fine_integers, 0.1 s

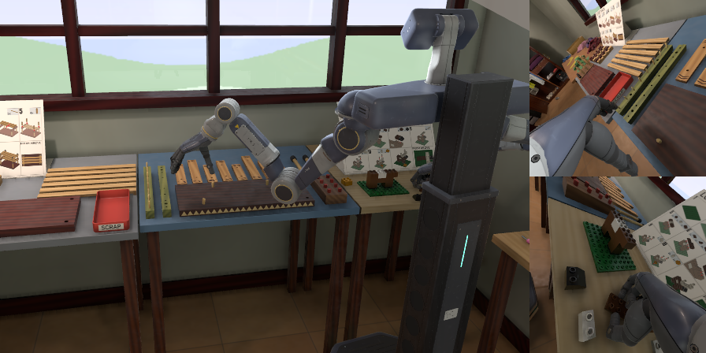R 348 -302 -4, 0 1 -100, 82 58 0, 16, tips 17 25 107, 18 67 108, 6 44 68, -10 40 61, -21 39 55. L 433 580 167, 0 0 -100, -50 -87 0, 96, tips 15 12 123, 21 -106 124, 4 -106 125, -13 -107 122, -28 -104 102. Base. Camera -1063 969 804, 85 -36 -39, -38 -92 3
34812,-30159,-407,-14444,-27852,-104,1565,1675,2465,10662,1761,6697,10760,622,4362,6839,-959,4012,6075,-2114,3908,5488,43334,57976,16697,30313,-8118,22,9600,1504,1199,12308,2110,-10566,12423,401,-10620,12530,-1255,-10690,12154,-2815,-10437,10222,0,0,0

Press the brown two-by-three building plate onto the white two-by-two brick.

34787,-30167,93,-14434,-27851,-103,52,1668,2620,10557,1831,6274,10628,622,4363,6590,-960,4065,5857,-2097,4015,5313,43341,57993,16679,30304,-8115,21,9600,1501,1197,12309,2112,-10564,12424,401,-10618,12530,-1257,-10691,12154,-2817,-10435,10223,6,7,0
